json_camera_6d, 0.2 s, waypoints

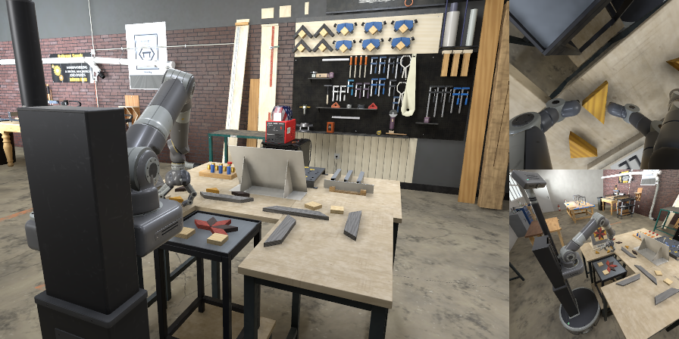R -354 167 1524, -7 98 20, -90 3 -43, 42, tips 0 -34 158, 30 124 157, 0 31 160, -30 123 159. Base. Camera 543, 1 -97 -24
{"arm": {"position": [-0.354, 0.167, 1.524], "rotation": [0.427, 0.212, -0.879, -0.902, 0.028, -0.432], "gripper": 0.042, "thumb": [0.000, -0.034, 0.158], "index": [0.030, 0.124, 0.157], "middle": [0.000, 0.031, 0.160], "ring": [-0.030, 0.123, 0.159]}, "base": [0.000, 0.000, 0.000]}

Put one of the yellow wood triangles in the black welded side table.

{"arm": {"position": [-0.354, 0.167, 1.523], "rotation": [0.427, 0.213, -0.879, -0.902, 0.028, -0.432], "gripper": 0.040, "thumb": [0.000, -0.031, 0.158], "index": [0.030, 0.125, 0.157], "middle": [0.000, 0.030, 0.160], "ring": [-0.030, 0.125, 0.157]}, "base": [0.000, 0.000, 0.000]}
